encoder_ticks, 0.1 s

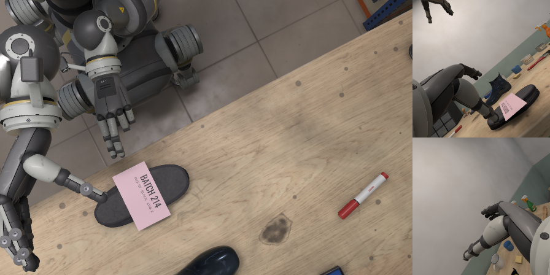R joints 138 32 -98 133 -147 115 3, 524 -83 505, 96 28 0, 28 -95 16, 81, tips 13 -10 103, 18 89 104, 3 90 105, -11 90 102, -24 88 86. L joints 5 12 -57 140 -55 -60 42, 409 -44 131, 75 -17 -64, -63 14 -77, 81, tips 12 11 103, 20 -89 104, 6 -89 106, -8 -33 55, -18 -33 50. Torso joints 261. Camera 534 84 998, -5 3 -100, 46 89 0
3618,2418,930,3560,377,3357,2079,81,13,-10,103,18,89,104,3,90,105,-11,90,102,-24,88,86,2101,2182,1398,3638,1426,1369,2531,81,12,11,103,20,-89,104,6,-89,106,-8,-33,55,-18,-33,50,261

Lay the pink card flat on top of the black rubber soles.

done
